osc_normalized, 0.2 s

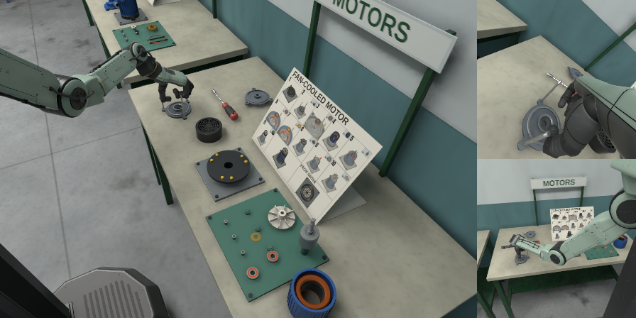R 609 435 49, 0 0 -100, 100 -7 0, 27, tips 22 25 130, 22 88 130, 8 53 90, -13 48 80. Base. Camera 343 -642 835, 31 62 -72, 89 -45 0

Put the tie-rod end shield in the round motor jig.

[0.000, 0.000, 0.000, 0.000, 0.000, 0.000, 0.50, 0.000, 0.003, -0.006, -0.003, 0.006, 0.002, 0.000, 0.000, 0.000, 0.000, 0.000, 0.000, 0.000, 0.000, 0.000]
